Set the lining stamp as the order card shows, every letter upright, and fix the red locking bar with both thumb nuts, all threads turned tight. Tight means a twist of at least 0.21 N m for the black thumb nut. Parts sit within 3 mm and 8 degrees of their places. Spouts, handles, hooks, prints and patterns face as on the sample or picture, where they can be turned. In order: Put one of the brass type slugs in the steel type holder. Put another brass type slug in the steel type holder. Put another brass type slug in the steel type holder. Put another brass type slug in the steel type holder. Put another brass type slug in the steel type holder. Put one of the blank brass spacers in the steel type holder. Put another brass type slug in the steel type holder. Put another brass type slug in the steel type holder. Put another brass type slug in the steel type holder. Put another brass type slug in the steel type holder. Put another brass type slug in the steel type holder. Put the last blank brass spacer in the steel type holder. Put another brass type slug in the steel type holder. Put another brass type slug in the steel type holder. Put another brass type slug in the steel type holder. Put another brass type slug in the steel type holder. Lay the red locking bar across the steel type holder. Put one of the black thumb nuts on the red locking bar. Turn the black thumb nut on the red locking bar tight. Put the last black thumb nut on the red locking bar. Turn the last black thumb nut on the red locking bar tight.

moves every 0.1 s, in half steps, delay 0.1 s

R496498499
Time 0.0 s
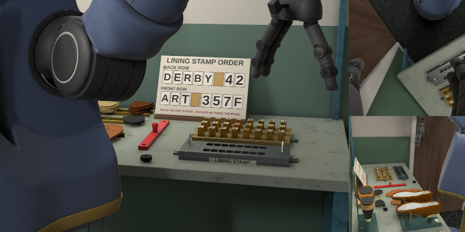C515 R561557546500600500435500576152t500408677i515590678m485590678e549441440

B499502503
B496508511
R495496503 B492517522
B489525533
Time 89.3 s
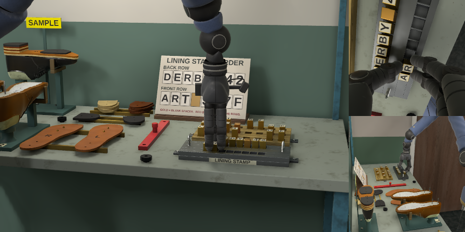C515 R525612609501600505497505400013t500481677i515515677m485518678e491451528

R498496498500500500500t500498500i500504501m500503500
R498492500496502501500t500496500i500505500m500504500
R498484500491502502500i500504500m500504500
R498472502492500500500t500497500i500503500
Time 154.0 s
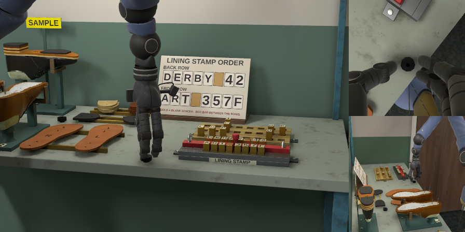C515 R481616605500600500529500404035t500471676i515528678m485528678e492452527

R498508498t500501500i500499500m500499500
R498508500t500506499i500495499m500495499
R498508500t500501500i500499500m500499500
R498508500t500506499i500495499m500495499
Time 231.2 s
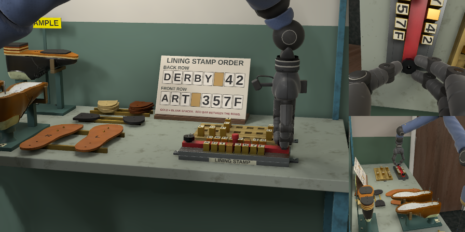C515 R568610605500600501532499595018t500480676i515522678m485519678e506473525

R496496501500600500500e520546482
R496494501500598502500
R496496501500598502500
R498496502500582500500t500505498i500495498m500495498
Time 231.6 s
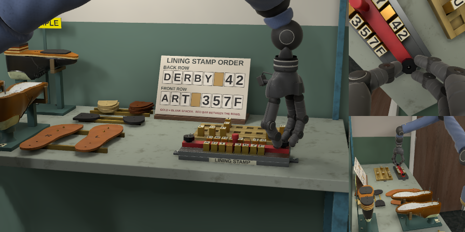C515 R567610605500600500588500547018t500480676i515522678m485519678e509482520

R498494500500544500500t500501500i500499500m500499500
R498496500500514500500t500499500i500502500m500502500
Rt500498500i500503500m500503500
Rt500498500i500504500m500504500
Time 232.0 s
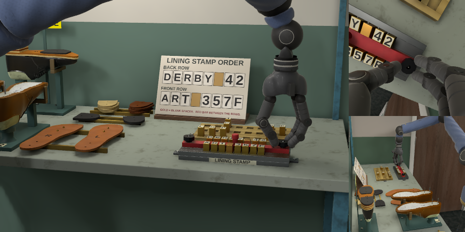C515 R567610605500600500598500519021t500478677i515523678m485520678e510484519

hold
Ri500501500
R496494499500492500500i500498500
R496490499500474500500i500498500
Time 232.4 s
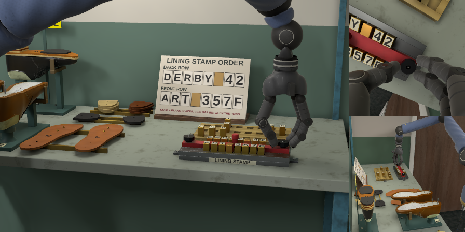C515 R567610605500600500598500520026t500476677i515526678m485523678e510484519

R497490497500450500500t500498500m500501500e496482518
R498492498500424498500e492472525
R499494496500406498500t500498500e490470526
R499496496500402500500i500501500
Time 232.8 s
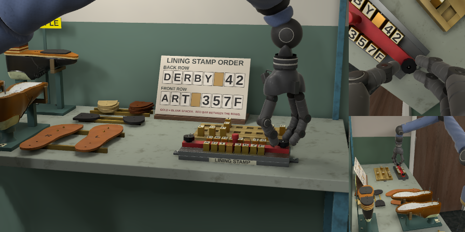C515 R567609605500600500579500561027t500475677i515524678m485524678e507477522

R501496496500402500500t500499500
R503496497500400500500
R501496496500398500500e487466540
R500496498500398500500
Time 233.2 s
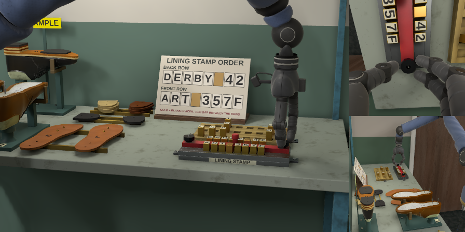C515 R568609605500600500514500599028t500474677i515525678m485524678e504468529

R500494500500396498500
R500496500502398500500
R500496498502398500500e485472548
R500496500500396498500
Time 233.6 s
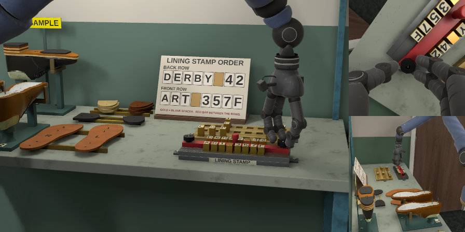C515 R568609605500600500440500580029t500474677i515525678m485524678e499460538

R498496502500394498500
R500496500500394500500
R500496500500392500500
R500496502500392500500
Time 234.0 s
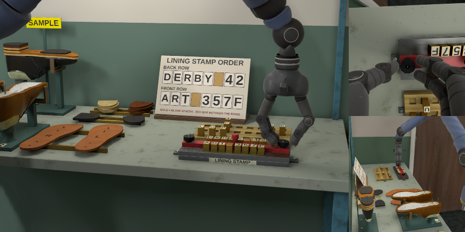C515 R569609606500600499401500512029t500474677i515525678m485524678e494453550

R496496501500392500500e482484564
R496496499502392500500
R496496499502392500500
R496496499500394498500
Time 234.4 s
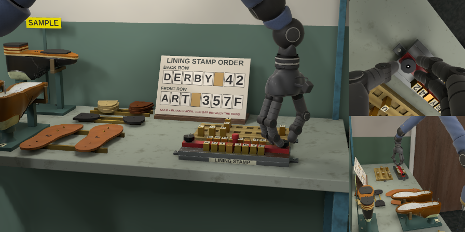C515 R568609606500600499425499434029t500474677i515525678m485524678e489448563

R496496499500392498500e483496568
R495496497500392500500
R495496497500392500500
R495496497500392500500
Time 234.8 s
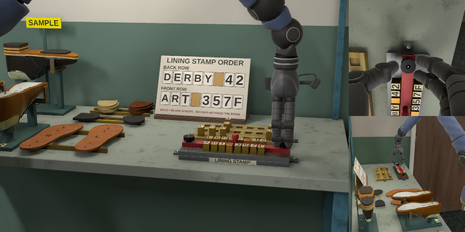C515 R568609606500600499497499400029t500474677i515525678m485524678e483445578

R497496497500392500500e489514567
R497496495500392502500
R497496497500392502500
R497498495502394500500
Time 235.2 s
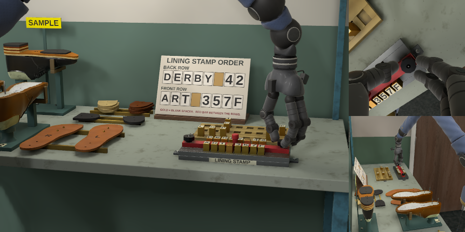C515 R567609606500600499572499431029t500474677i515525678m485524678e479446593

R497498495502392500500
R497498495500392500500e495534567
R499500496500408500500t500505500i500496500m500495500
R498498498500448500500
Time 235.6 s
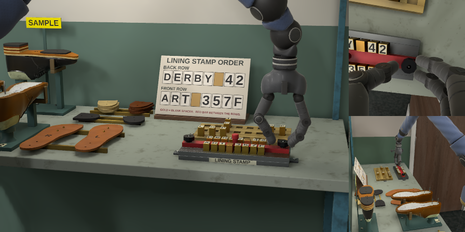C515 R567610605500600500600500505029t500474677i515525678m485524678e476451606

R499498496500482500500t500505500i500496500
Rt500505500i500495500m500500501
Rt500502499i500499499m500499499
Rt500506497i500495498m500495498
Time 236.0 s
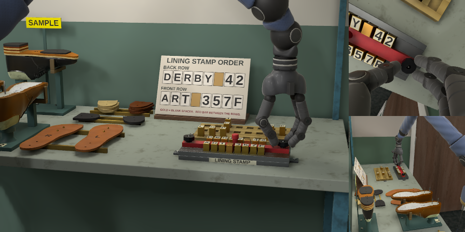C515 R567610605500600500598500520021t500479677i515522678m485521679e475451607

Rt500508496i500494497m500493497
R498496500500516500500t500507497i500493498
R498494500502560500500
R498494500502596500500
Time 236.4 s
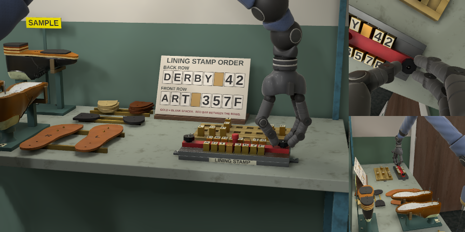C515 R567610605500600500600500509019t500480676i515522677m485520677e477450603

R498494500500608500500t500508497m500494498e525492442
R498496502500610500500t500509497i500493498m500493498
R500496502500610498500t500510497i500492498m500492498
R500494500500608498500
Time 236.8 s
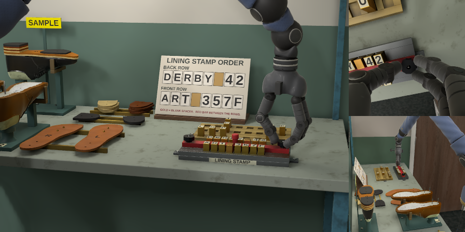C515 R567610606500600500574500433018t500480676i515521677m485520677e480446589

R500494500500610500500t500511496
R500496500500608500500e531512443
R500496500500608500500
R500494498500610500500
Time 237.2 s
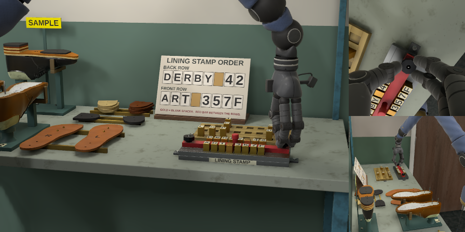C515 R568610606500600500500500400018t500480676i515521678m485519678e485446574

R500496498500610500500
R501496496500608500500e532524448
R499496496500610500500
R499496496500608500500
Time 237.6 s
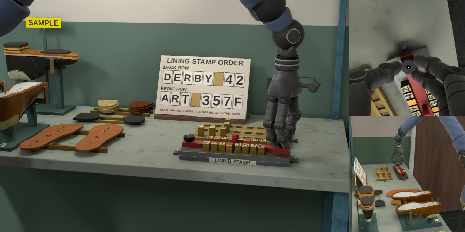C515 R569610606500600501426500433018t500480676i515521678m485519678e490449559

R499496496500608500500
R499494496500608500500
R497496495500610500500e532538456
R497496495500608500500
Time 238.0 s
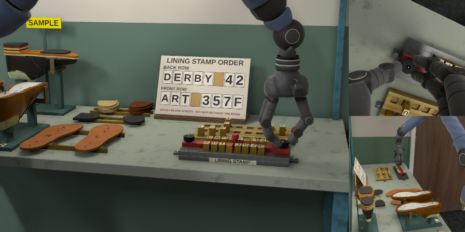C515 R569610606500600501401500510018t500480676i515521678m485519678e496455546

R497496497500606502500
R495496497500606502500
R495496497500604500500e526544467
R495496497500604500500
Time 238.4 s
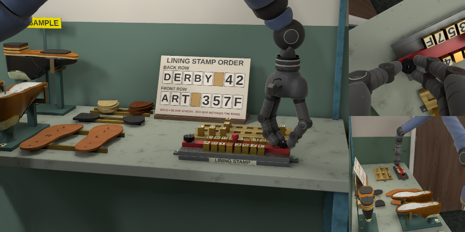C515 R569610605500600500440500580018t500480676i515521678m485519678e501462535

R495496497500602500500
R494496499500602502500
R494496499500602502500e525546479
R494496501500600500500
